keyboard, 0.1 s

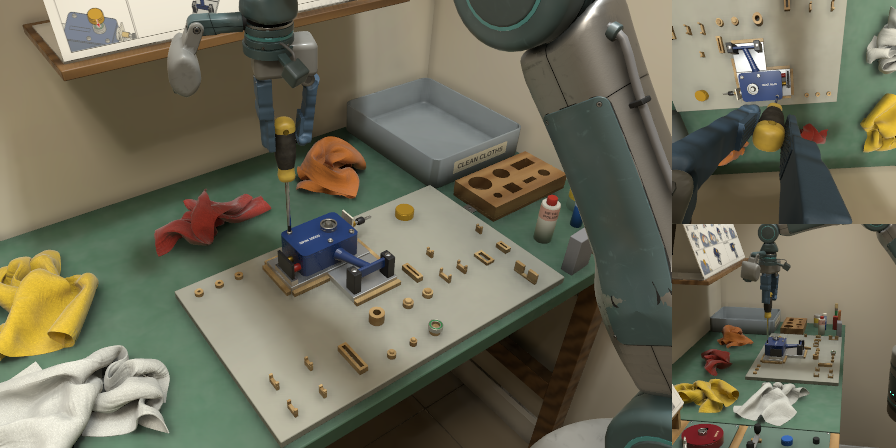R -86 441 781, -2 100 2, -97 -1 -25, 31. Base. Camera 695, 0 60 80, 100 0 0

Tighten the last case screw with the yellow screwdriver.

> r4 s1 q2 x10
